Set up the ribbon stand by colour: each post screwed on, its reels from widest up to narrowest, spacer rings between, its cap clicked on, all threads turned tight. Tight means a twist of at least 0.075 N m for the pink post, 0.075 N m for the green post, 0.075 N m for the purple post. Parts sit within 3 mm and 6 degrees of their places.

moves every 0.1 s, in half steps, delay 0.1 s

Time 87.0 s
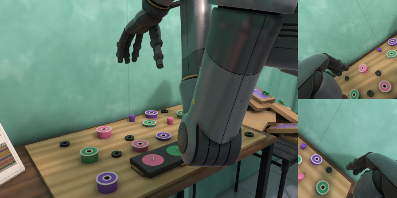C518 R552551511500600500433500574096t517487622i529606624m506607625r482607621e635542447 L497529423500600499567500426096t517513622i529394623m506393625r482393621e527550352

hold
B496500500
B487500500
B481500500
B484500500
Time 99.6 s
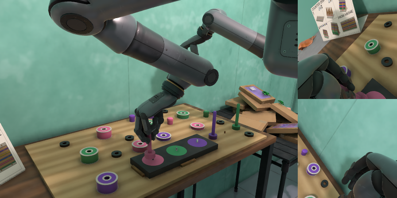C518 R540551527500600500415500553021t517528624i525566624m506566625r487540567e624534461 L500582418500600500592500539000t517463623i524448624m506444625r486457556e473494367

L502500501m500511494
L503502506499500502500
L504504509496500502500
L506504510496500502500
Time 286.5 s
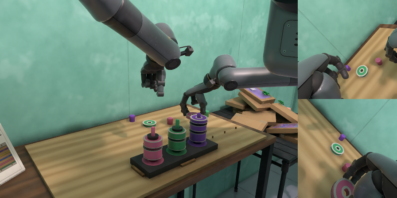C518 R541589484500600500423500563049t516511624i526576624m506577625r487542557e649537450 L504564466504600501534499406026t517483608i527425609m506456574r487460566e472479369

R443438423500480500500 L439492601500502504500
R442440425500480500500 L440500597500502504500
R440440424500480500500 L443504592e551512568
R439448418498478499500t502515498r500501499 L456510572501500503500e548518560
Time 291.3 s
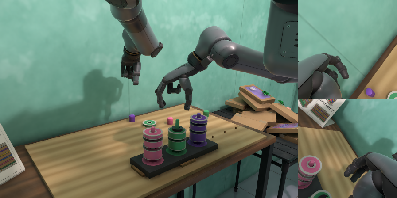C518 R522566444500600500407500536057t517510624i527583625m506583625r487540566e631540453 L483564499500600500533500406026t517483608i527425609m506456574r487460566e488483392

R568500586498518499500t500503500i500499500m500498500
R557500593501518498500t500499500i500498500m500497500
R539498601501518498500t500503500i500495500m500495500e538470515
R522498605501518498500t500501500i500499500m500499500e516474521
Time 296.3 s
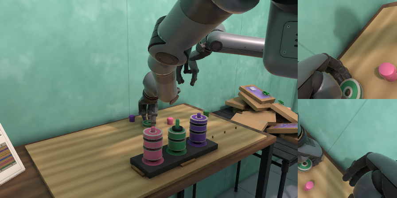C518 R538564510500600500424500566037t517520623i526574625m506574624r487540567e642527465 L500605500500600500533500406051t517487624i527421625m506419625r487460566e514513399

L498496499t501486498i499507499m500508498r500500497
L500478496r500500497
L503456488e428450489
L507442467r500500497
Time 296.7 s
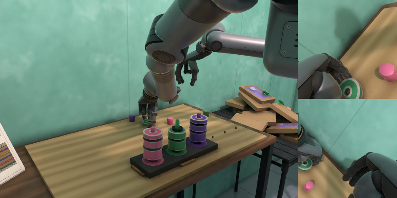C518 R538564510500600500424500566037t517520623i526574625m506574624r487540567e642527465 L500603500500600500533500406048t517485624i526421625m506419624r487460562e510511398

L513438445500502500500
R495506497 L519436430r500499497
R488522493 L524434415499504497500
R476546489500496500500 L527434405498504499500e425440434
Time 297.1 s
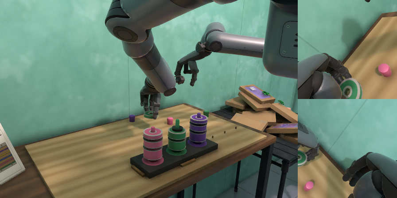C518 R538565510500600500424500566037t517520623i526574625m506574624r487540567e641527465 L503590490499600500532501405048t517485624i526421625m506419624r487459559e490498390

R463568483500494500500 L526436402498504499500r500499499e439444437
R456580479500494500500 L528438403498506499500e449446436
R454584480500492500500 L527438400e455448430
R460574481 L528444399498504499500e465458433
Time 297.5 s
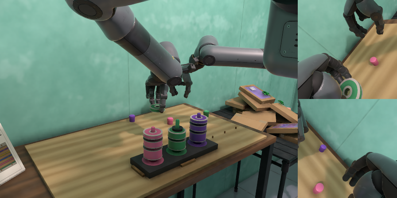C518 R530578506500600500422500563037t517520623i526574625m506574624r487540567e635532462 L509576469500600501529501404048t517485624i526421625m506419624r487458557e476487375

R470556485502496501500 L529456397498504499500e471466435
R481534489 L527474405
R493514496 L521496427
L514508455
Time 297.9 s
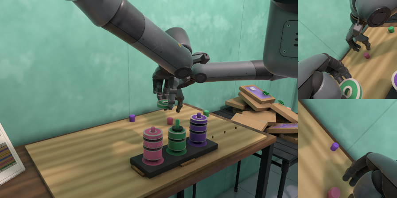C518 R523591503500600500420500560037t517520623i526574625m506574624r487540567e628536459 L515566448500600501527501404048t517485624i526421625m506419624r487458557e469480360

L507508481
L502502497498502499500
hold
hold
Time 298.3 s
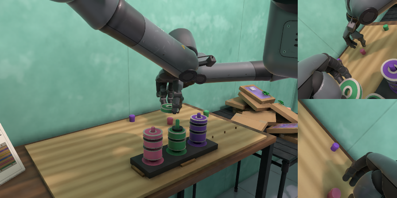C518 R523591503500600500420500560037t517520623i526574625m506574624r487540567e628536459 L517567442500600501526500404048t517485624i526421625m506419624r487458557e468481357

L514506487
L526512478
L528516475
L525516480e503516506
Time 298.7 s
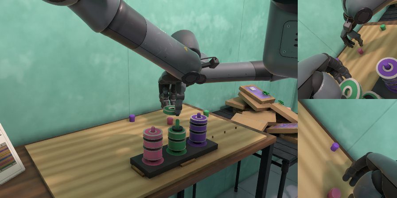C518 R523591503500600500420500560037t517520623i526574625m506574624r487540567e628536459 L520568440500600500526500404048t517485624i526421625m506419624r487458557e468483357

L517518487e504512509
R500502500 L506516494
R496514500 L500514500
R490526497t500502500i500496499m500497500 L499514502
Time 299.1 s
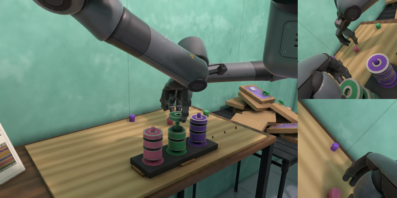C518 R523591503500600500420500560037t517520623i526574625m506574624r487540567e628536459 L523572437500600500526500404048t517485624i526421625m506419624r487458557e468486358

R490536497t500504500i499493499m500495500 L500514500
R496542500t500504500 L500516500
R500534500t500504500i500496500m500495500 L500520500
R500522500t500503500i500497500m500495500 L500522500
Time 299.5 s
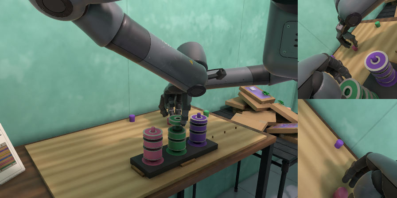C518 R522599503500600500420500560029t517523623i525568624m506570624r487540567e625538457 L523575437500600500526500403048t517485624i526421625m506419624r487458557e469488358

R501512498t500503500i500497500m500495500 L500520500
Rt500503500i500496500m500495500 L500514500t500490499i500505500m500506500r500499499
Rt500501500i500496500m500499500 Lt500497500i500502500m500502500r500500499
Rt500499500i500496500m500501500 Lt500501500i500499500m500499500r500501500
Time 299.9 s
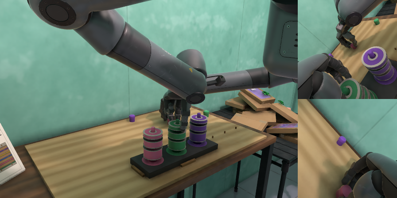C518 R522602503500600500420500560022t517525623i525564624m506564625r487540567e624538457 L523579437500600500526500403048t517485624i526421625m506419624r486458557e469491358

Rt500501500i500501500m500499500 Lt500501500i500499500r500501501
Rt500507499i500499500m500496499r500500499 Lt500501500i500498500m500498500
Rt501511498i500498499m500494498r500500497 Lt500502500i500497500m500498500
Rt501509498m500496498 Lt500506500i501494500m500494500r500500501
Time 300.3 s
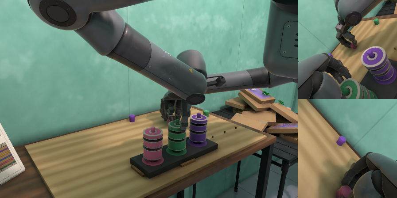C518 R522602503500600500420500560022t517525624i525563625m506564625r487540567e624538457 L523579437500600500526500403052t517487624i527419625m506417625r487458557e469491358

Rt501509498i500496499m500495498r500500497 Lt500508500i501493500m500494500r500501505
Rr500500497 Lt500506500m500496500r500502506
Rr500500497 Li500498500m500499500r500501506
Rr500500497 L498496499r500500504
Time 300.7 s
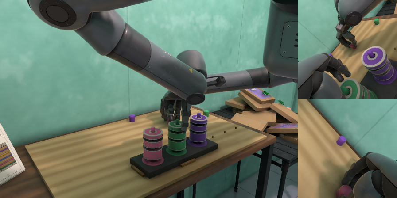C518 R522602503500600500420500560020t517527623i525563624m506564625r487540563e624538457 L523579437500600500526500403065t517494624i527412625m506411625r487460562e469491358

Rt500509498m500494498r500500497 L496478502r500500503
L489460507e496464500
Rt500510498i500496499r500501498 L462452526500498500500
R498496499t501510498r500501498 L433454544500496500500r500500501
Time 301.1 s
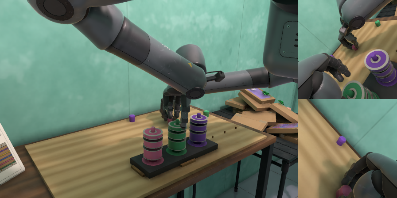C518 R522602503500600500420500560020t517527623i525563625m506564625r487540559e624538457 L522575438500600500526500403067t517495624i527412625m506411625r487460566e469487358

R496476495 L416466558499494502500
R495454485500498500500i500495499r500501499 L408478563499494502500t500497500i500503500m500503500e499466509
R488438454500494500500t501511497i500495498 L406482563500492500500t500492500i499508500m500508500e502470513
R478432423498492499500 L407482562500492500500t500488500i499512500m500512500e506476517
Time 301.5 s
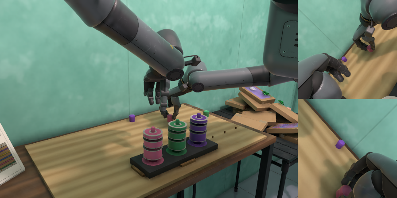C518 R521597501500600500420500560020t517527623i525563625m506564625r487541557e625538457 L505567449500600500530500405066t517495624i527412625m506412625r487460567e468479358

R473436403500488500500t501512497m500493497r500501499 L408482560500492500500t500489500i499511500m500512500e508482523
R470444395500484500500 L407484562502492501500t500499500i500501500m500501500e509484528
R470448392498484499500 L406484563502492501500t500495499i500503499m500503499r500500498
R469446394498482499500 L407488564500492500500t500498500i500503500m500503500r500499500
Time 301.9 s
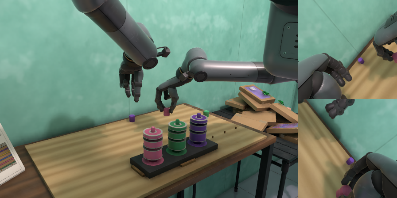C518 R516583482500600500415500552019t517527623i525563624m506563624r486543556e626539456 L484564463500600500536500407043t517484624i526424625m506424625r487460567e470474363

R470448395500482500500e472506500 L411496562500492500500t500496500m500504500r500500501
R469446394500482500500e466504499 L416504558502494501500t500498500i500501500m500501500r500500501
R469448394498482499500e456504493 L435508545t501492499i500504499m500504499r500500498
R469452394498484499500e451504488 L455510530t500499500i500499500m500501500r500500499
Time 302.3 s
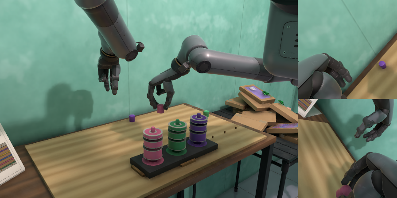C518 R509572458500600500409500540019t517527623i525563624m506563624r486543556e620540455 L464563476501600500541499409037t517481624i526426625m506426625r487460567e474474373

R469466390500486500500e448506482 L477508512i500499500m500500501
R470480392500488500500 Lm500498501r500500501
R476496414 Lm500499500
R483506442498496499500 Lt500501500
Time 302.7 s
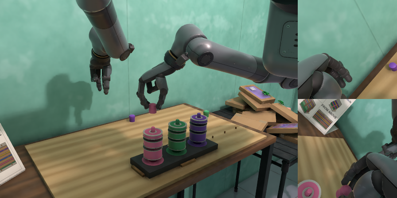C518 R502564435500600500405500530019t517527623i525563624m506563624r486543556e609541451 L458564480501600500541500409035t517479623i526426624m506427625r487460566e476476377

R492508470
R498502492499500502500
R502500501
hold
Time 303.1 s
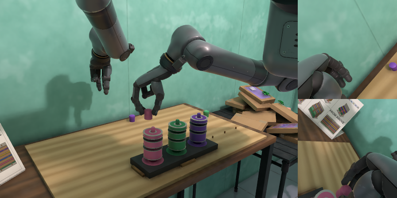C518 R500565426500600500404500529019t517527623i525563624m506563624r486543556e606542448 L458564480500600500541500409036t517480623i526426624m506427625r487460566e476476377

L500500500
hold
R503504495t502522493i499490497m500489496r500500501
R511508485503500499500t504534486i499484494m500483492
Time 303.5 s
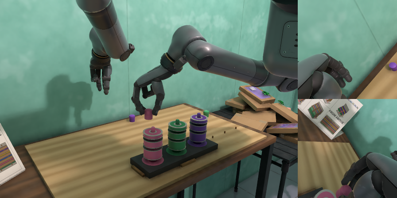C518 R500565426500600500404500529019t517527623i525563624m506563624r486543556e606542448 L458564480500600500541500409036t517480623i526426624m506427625r487460566e476477377

R515510478504500500500t504538483i499482493m500481491
R515512478i498481493m500480491
R511514485502500501500t505537483i498480492m500479490
R507514492502500501500r500500499
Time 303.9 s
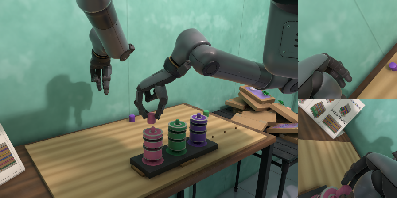C518 R503567423500600502404499529017t516529623i525562624m506563625r486543557e608543446 L458564480500600500541500409036t517480623i526426624m506427625r487460566e476477377

R501512498
R499512502
R499514502
R500516500
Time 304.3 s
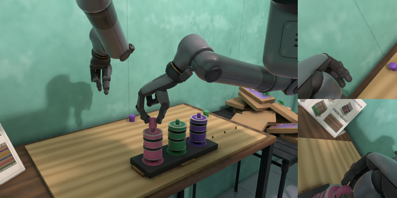C518 R503570422499600503404499529017t516529623i525562624m506563625r486543556e609544446 L458564480500600500541500409036t517480623i526426624m506427625r487460566e476477377

R500518500
R500516500
R500514500
R500518500
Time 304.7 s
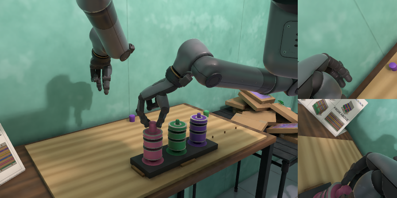C518 R503573422499600503404498529017t516529623i525561624m506563625r486543556e610545445 L458564480500600500541500409036t517480623i526426624m506427625r487460566e476477377

R499522502
R499524502
R499526502
hold
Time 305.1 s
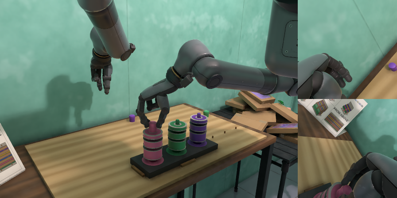C518 R503573422498600503404497529017t516528623i525561624m506563624r486543556e610545445 L459564480500600500541500409036t517480623i526426624m506427625r487460566e476477377

hold
R501528503
R501530503
R501532503
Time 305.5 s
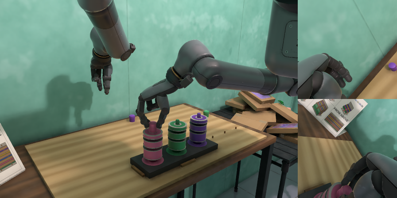C518 R503573422498600503404497529017t516528623i525561624m506562624r486543556e610545445 L459564480500600500541500409036t517480623i526426624m506427625r487460566e476477377

R501534503
hold
R499534502500500496500
hold
